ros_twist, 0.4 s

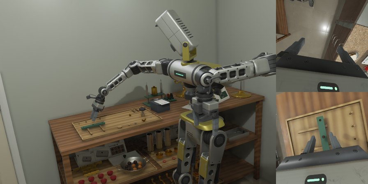R 522 -521 82, 50 0 -87, 0 -100 0, 46. L 286 442 299, 0 0 -100, 0 100 0, 110. Base. Camera 936 1276 774, -38 -88 -28, -90 42 -9

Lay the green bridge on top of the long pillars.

right_twist: {linear: {x: 0.000, y: 0.001, z: -0.026}, angular: {x: 0.00, y: 0.00, z: 0.00}}
right_gripper: {position: 0.046}
left_twist: {linear: {x: 0.000, y: 0.000, z: 0.000}, angular: {x: 0.00, y: 0.00, z: 0.00}}
left_gripper: {position: 0.110}
cmd_vel: {linear: {x: 0.000, y: 0.000}, angular: {z: 0.000}}
